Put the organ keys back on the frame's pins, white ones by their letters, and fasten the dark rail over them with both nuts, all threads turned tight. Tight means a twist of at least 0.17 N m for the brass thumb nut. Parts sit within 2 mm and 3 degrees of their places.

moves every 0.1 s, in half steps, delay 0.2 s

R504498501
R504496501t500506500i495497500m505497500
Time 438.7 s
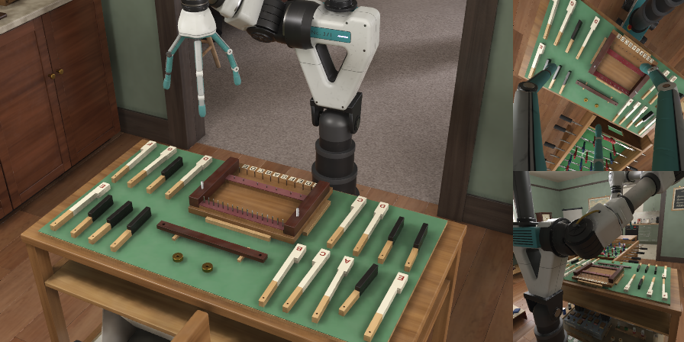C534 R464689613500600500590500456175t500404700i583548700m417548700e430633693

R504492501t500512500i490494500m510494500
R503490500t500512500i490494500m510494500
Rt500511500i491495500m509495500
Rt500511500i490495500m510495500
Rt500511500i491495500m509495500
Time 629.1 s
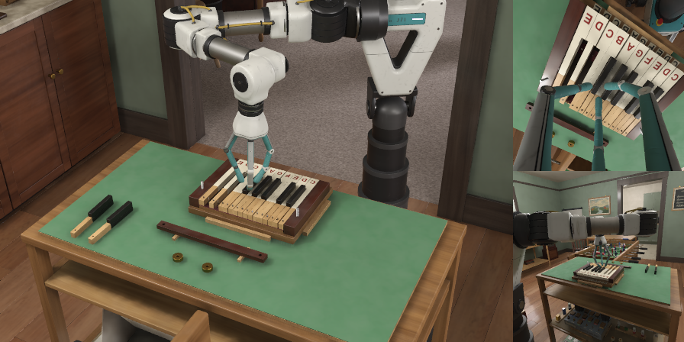C534 R489752612495600503588506454027t500479699i517510699m483510699e449679690

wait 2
R489484499t500497500i504502500m497502500
R474474497
R443474490
R414480486
R387490480500502500500
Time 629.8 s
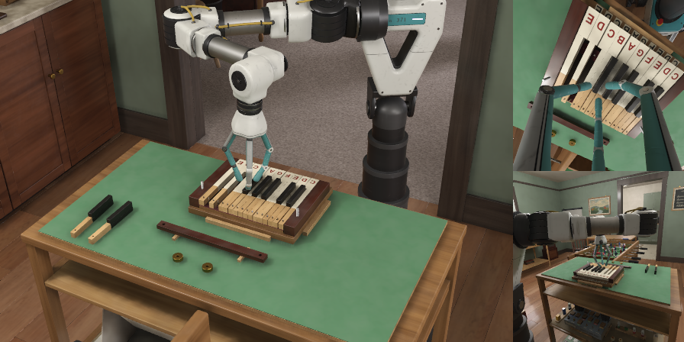C534 R488750612495600503588506453033t500477699i520512699m480512699e449679691

R372494477
R363496477498502499500
R361496476
R359496476
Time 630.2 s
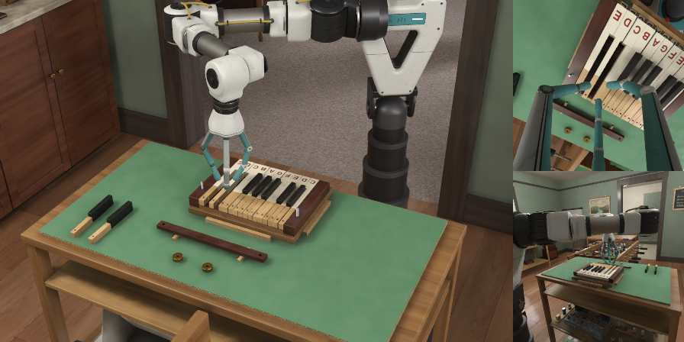C534 R473748609496600504588506453035t500476699i521512699m480512699e449678694

R359496476
R361496476
R361496476498502501500
R361496476
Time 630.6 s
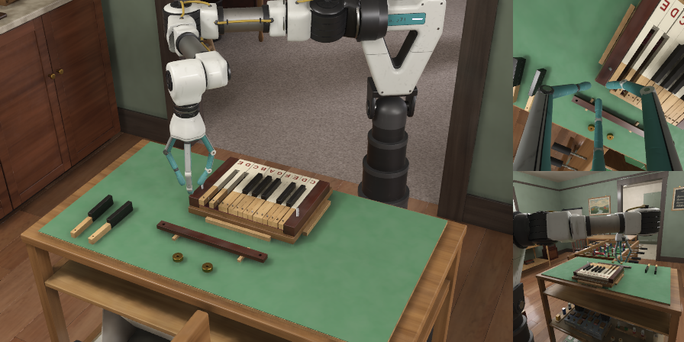C534 R451748605497600503588504453035t500476699i521512699m480512699e448677695

R361498476
R363500477
R368504478
R385518481
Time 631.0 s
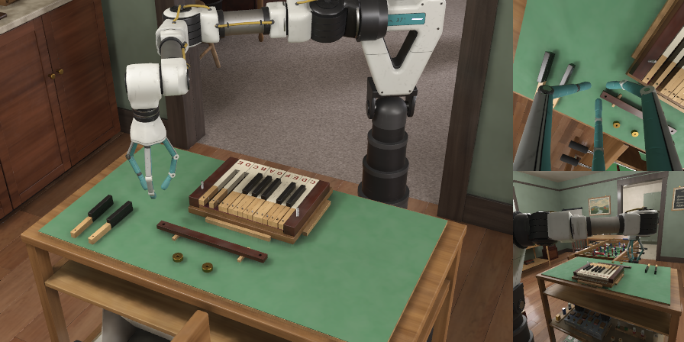C534 R429748600498600502588503452035t500476699i521512699m480512699e449679690

R407532484499502502500e514516437
R441544491
R470546497
R490536501499500502500
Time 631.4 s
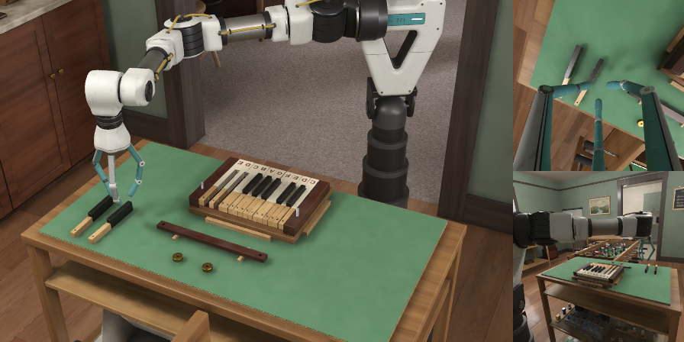C534 R410751597498600502588503452035t500476699i521512699m480512699e451682680

R499524502
hold
hold
hold
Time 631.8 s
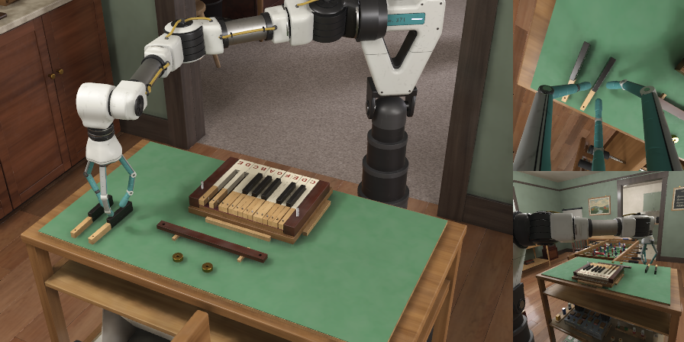C534 R405757596497600502587503451035t500476699i521512699m480512699e451683677

hold
R505516503
R505534503t500501500i499499500m501499500
R505542503t500504499i495497499m505497499
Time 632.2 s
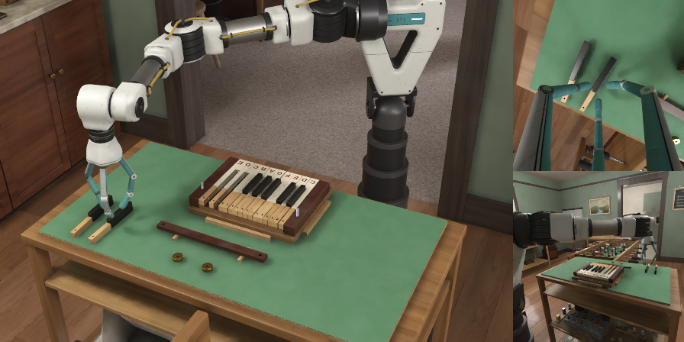C534 R405758596497600502587503451035t500476699i521512699m480512699e451683678

R503536503t500501500i498499500m501499500
R503524503t500504500i496498500m503498500
R503514503498500501500t500503501i497498501m503498501
Rt500504500
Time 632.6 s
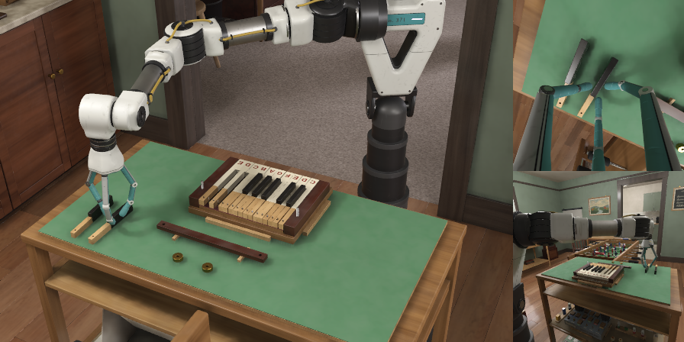C534 R406764596497600502587503451029t500479699i518510699m482510699e451684677

Ri497498499m503498499
Rt500508497i489494496m510494496
Rt500501500i497498499m503499499
Rt500505498i494496498m506496498
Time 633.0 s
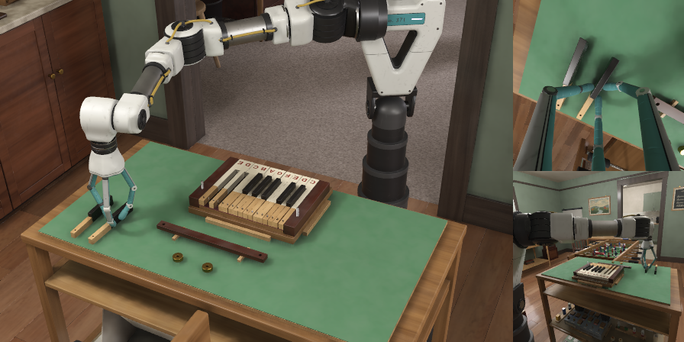C534 R406766596497600501587503451019t500483699i514508699m486508699e451684678

Rt500511496i491492496m510492496
Rt500515495i487490494m513490494
Rm510491496
Rt500515495i493490496m506490497
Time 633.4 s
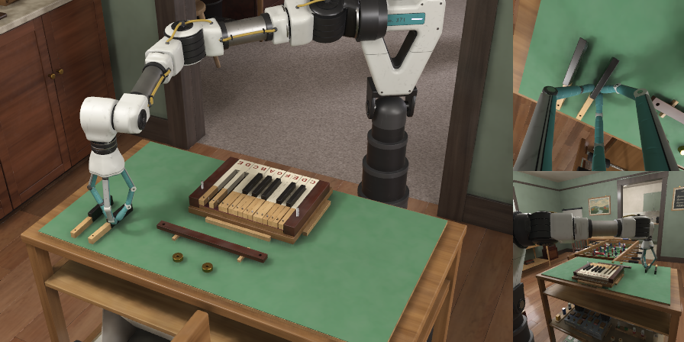C534 R406766596497600501587503451008t500485698i506506697m494506696e451684678

Rt500513496i489491495m510491495
hold
hold
hold
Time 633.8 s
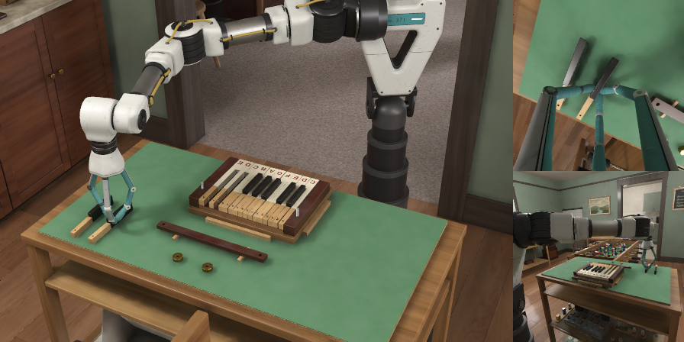C534 R406766596497600501587503451007t500485698i505506696m495505696e451684678

hold
hold
R505496503
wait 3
R502474501
R505448503
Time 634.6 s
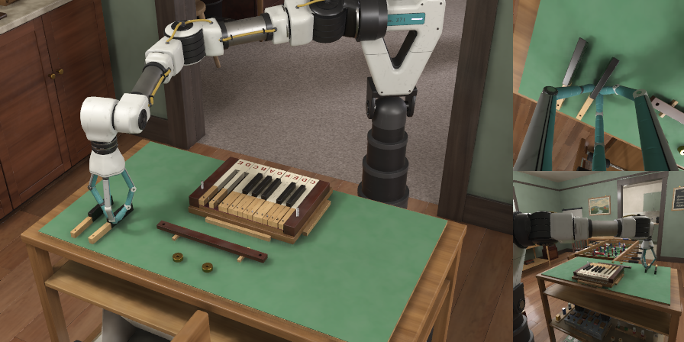C534 R406766596497600501587503451007t500485698i504505696m495505696e451684678

R512416505
R524394509
R549390516500498500500
R577402525
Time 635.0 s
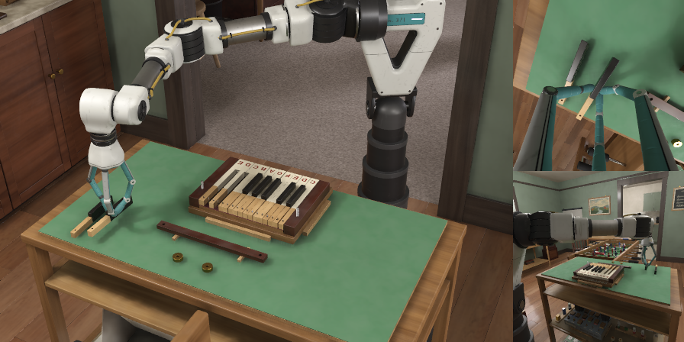C534 R406758596497600501587503451007t500485698i504505696m495505696e451683679

R608430532t500514496i491491496
R629460538
R641482543
R645494543502498499500i490491495
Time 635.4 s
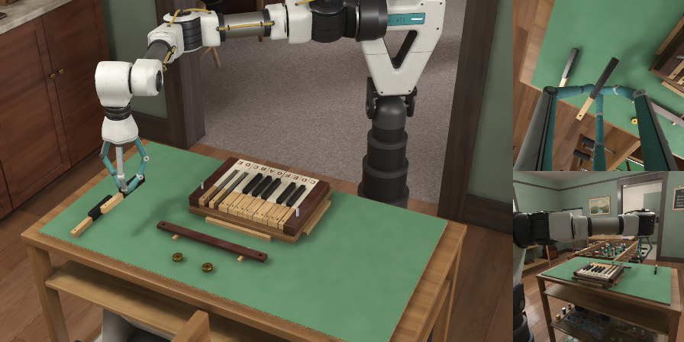C534 R418745599496600501588504452007t500485698i505506697m495506696e449680686

R646496545
R648498545e496494541
R648498545
R647498543
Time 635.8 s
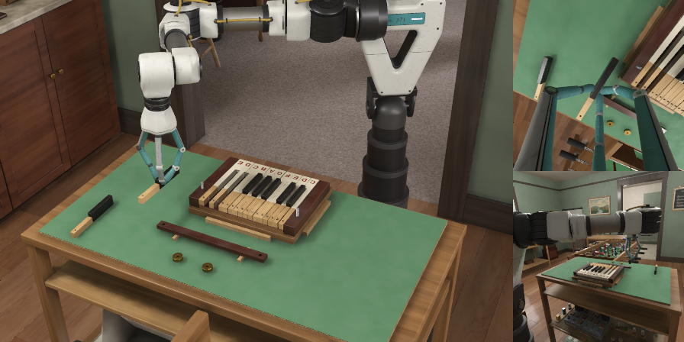C534 R440743606495600501588505453007t500485698i505506697m495506696e448677696

R643500544
R641498543501498498500
R629502540
R613506534
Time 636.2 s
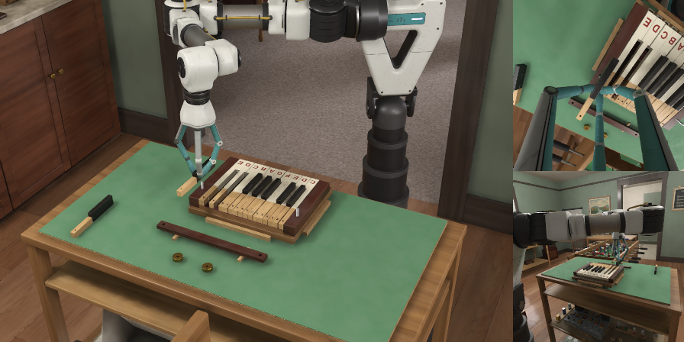C534 R462744612496600501588505453007t500485698i505506697m495506696e448676701

R583520525
R553530515
R528530508502500499500
R512520505
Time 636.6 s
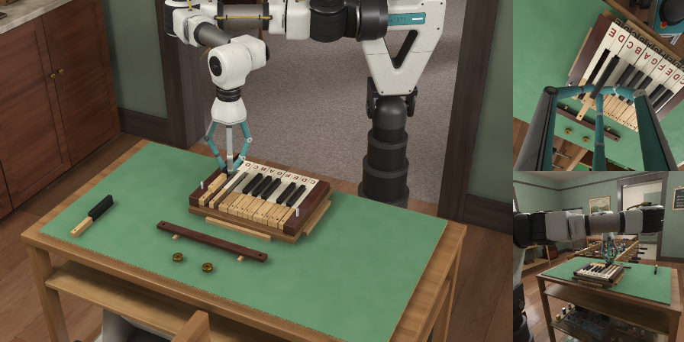C534 R478745617496600502588504454007t500485698i505506697m495506696e448676701

hold
R503502503
hold
hold
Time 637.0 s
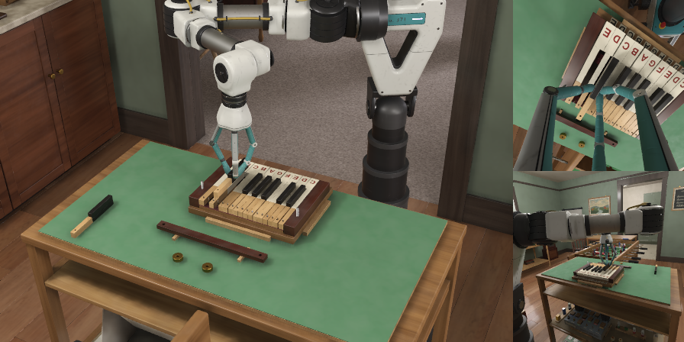C534 R480749617496600502588505454007t500485698i505506697m495506696e448676701

R502498501
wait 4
R502498501
hold
hold
R501500502
R501504502502500501500
R501510502
R502512499505502503500
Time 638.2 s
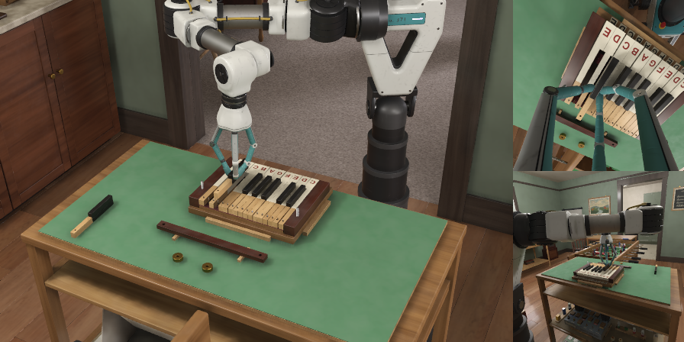C534 R480749617496600502589505454007t500485698i505506697m495506696e448676700

R502514499502502501500
R502512501
R501512502
R501512504
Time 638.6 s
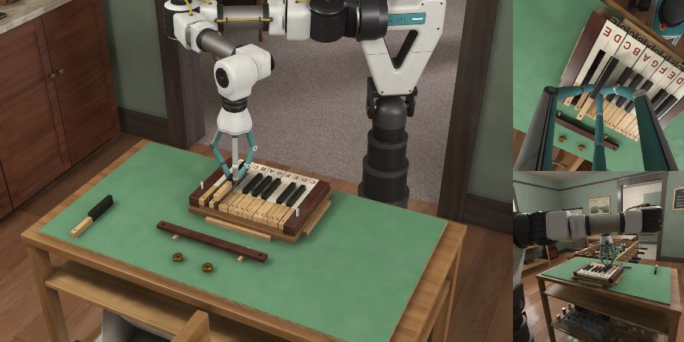C534 R480751617495600504588506453007t500485698i505506697m495506696e448676699

R503512503
R502514501
R502514501
R502512501
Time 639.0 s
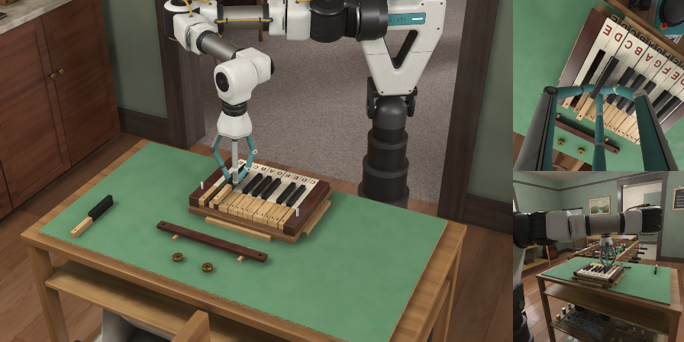C534 R480754617496600504588506453007t500485698i505506697m495506696e448676699

R502508501
hold
hold
hold
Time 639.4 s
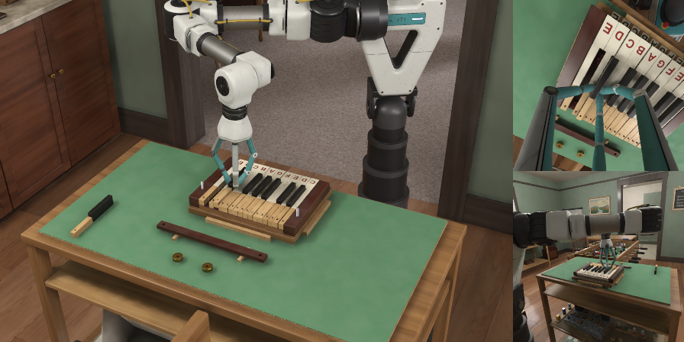C534 R480756617495600504588506453007t500485698i505506697m495506696e448677699

hold
Rt500512496i492492496m508492496
Rt500505498i500497499m500497499
R501494502t500497500i510503502m491503502
Rt500495501i513504503m488504503
R501490502t500495501i513504503m487504503
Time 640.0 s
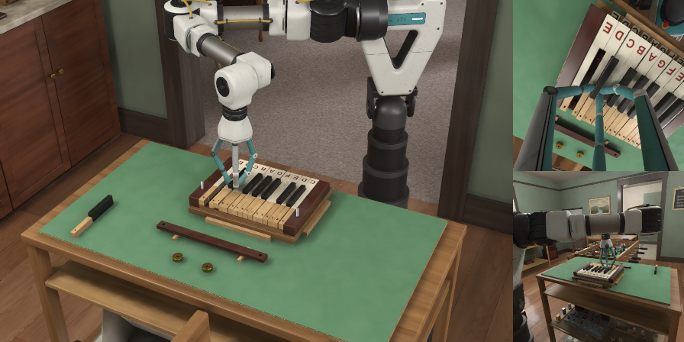C534 R480757617495600504588506453009t500485698i505506697m494506697e448677699

R503490503i509504502m490504502
R503484503i506503501
R503480503i500501500m499501500
R502476501i497499499m503499499
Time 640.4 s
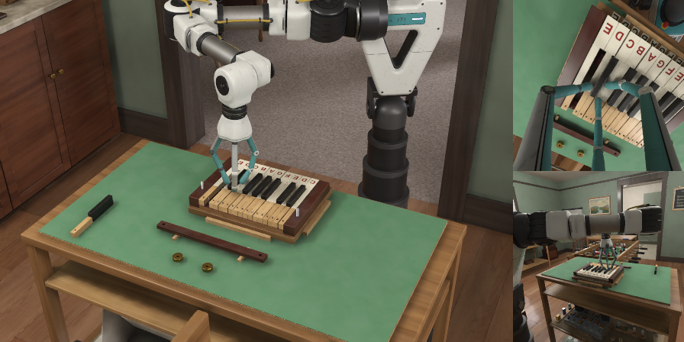C534 R480756617495600504588506453032t500479699i520511700m480511700e448677699

R502476501
R502480501m502499500
hold
R502492501
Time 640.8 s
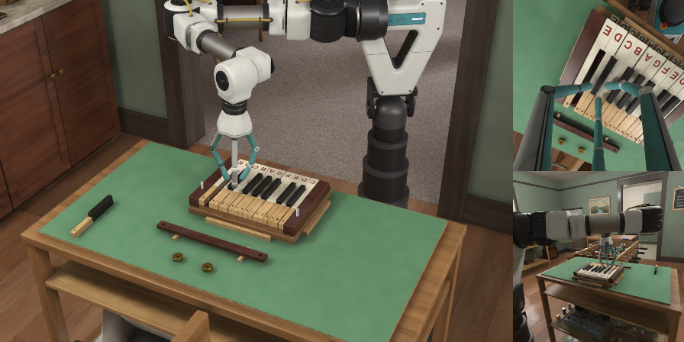C534 R480752617495600504588506453029t500479699i518511699m482511699e448676699

R502494501
hold
hold
hold
R488486502t500497500i503501500m497502500
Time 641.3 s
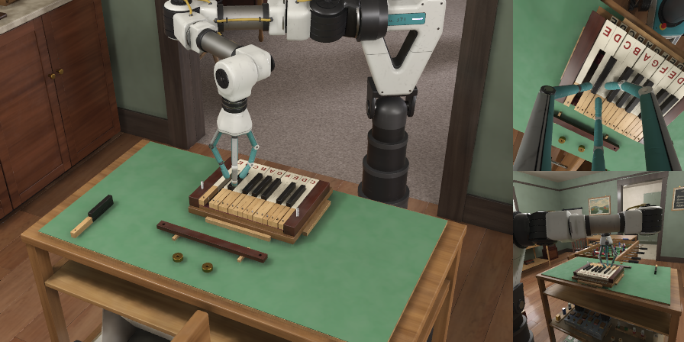C534 R480751617495600504588506453029t500479699i518511699m482510699e448676699

R470476499
R437476492i502501500
R409482488e498500521
R384490483498498501500e500504519
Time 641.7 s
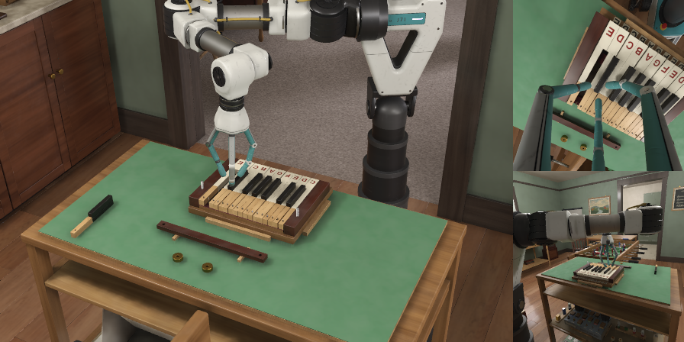C534 R478750617495600504588506453035t500476699i521511699m479512699e448676699

R368494480498498499500e500502515
R360496480e500502506
R356496479498498501500
R354496480498498501500
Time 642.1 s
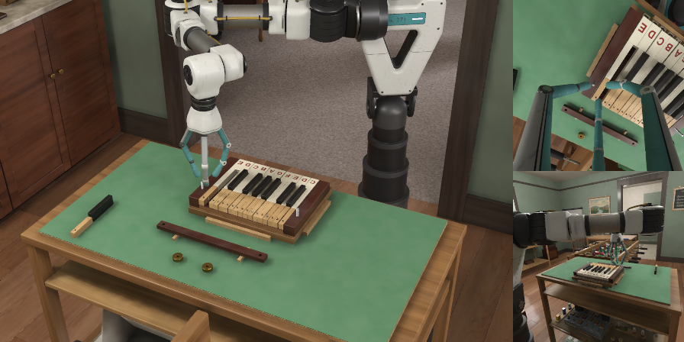C534 R460748614496600504588505454035t500476699i521512699m479512699e448676702

R354496480
R356496481
R356498481496498501500
R356498481
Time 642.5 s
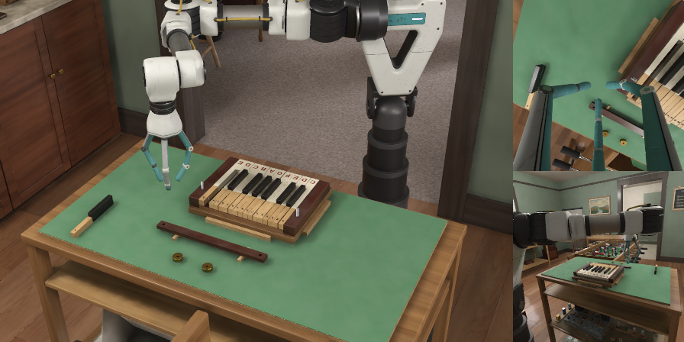C534 R437748610497600503589504454035t500476699i521512699m479512699e448676701

R356498481
R358498481
R364502479499498502500
R382516482
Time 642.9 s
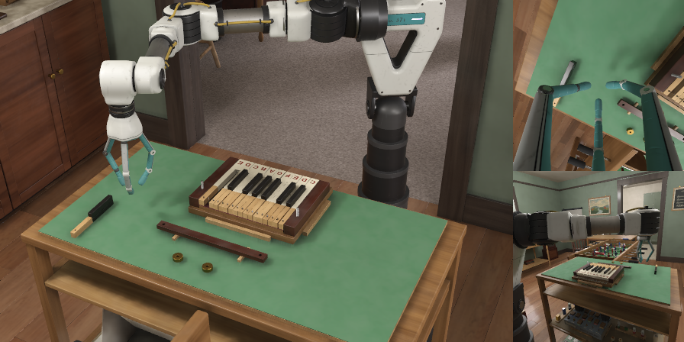C534 R414748607498600502589503455035t500476699i521512699m479512699e449678694

R404532487
R438546494
R466548498499500502500
R488538502
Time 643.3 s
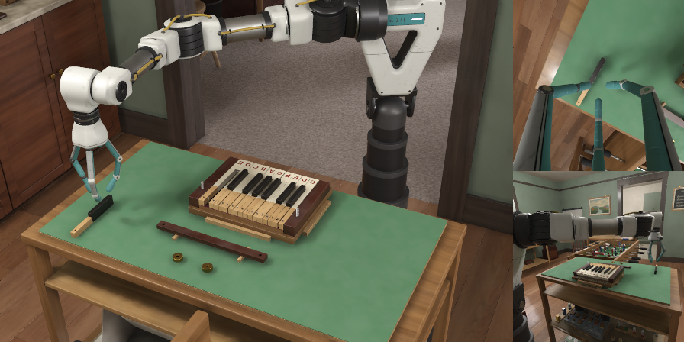C534 R396752604498600502590502456035t500476699i521512699m479512699e451681680

R499524502
R503510503
hold
hold
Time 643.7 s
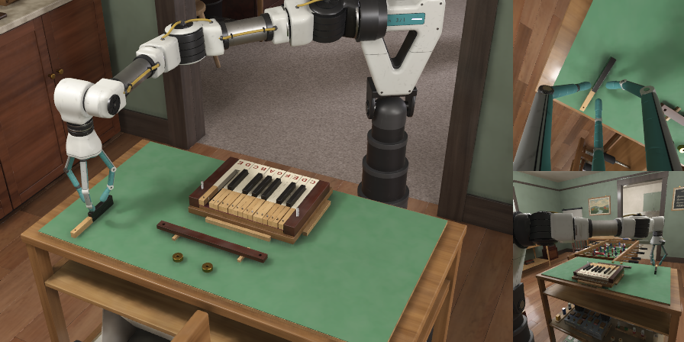C534 R392758603498600502590503456035t500476699i521512699m479512699e452683676

hold
R505516503
R505532503t500501500i499500500m502499500
R505540503t500504499i495497499m506497499
R503536503498498501500t500502500i498499500m502499500
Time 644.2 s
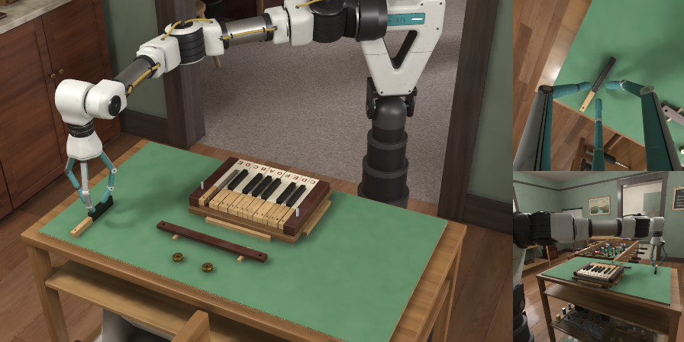C534 R393759603497600501590503456035t500476699i521512699m479512699e451684677

R503524503t500504500i496498500m504498500
R503514503t500503501i497498501m503498501
Rt500504500m503498500
Rt500503499i496498499m504497499
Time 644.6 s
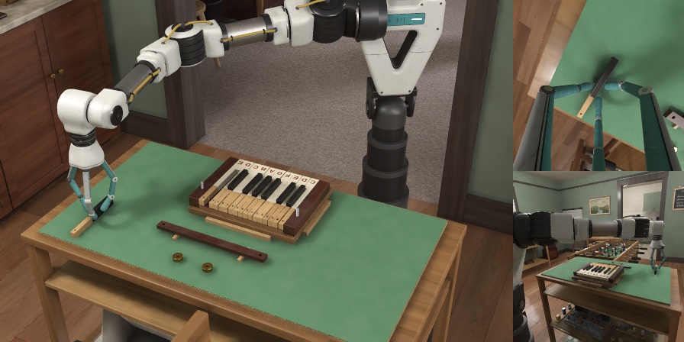C534 R393765603497600501590503456028t500479699i517510699m483510699e452685677

Rt500509497i489494496m511493496
Rt500502500i498499500m502499500
Rt500498501i499498501m497501501
Ri503500501m498500501
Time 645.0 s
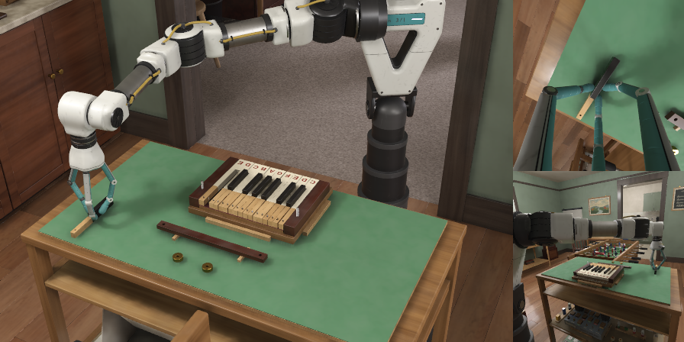C534 R393766603497600501590503457015t500484698i511507698m489507698e452685677

Rt500505499i494496498m507495498
Rt500512496i487492494m515491494
Rt500515494i483489492m517489492
Rt500515495i489490495m511490495
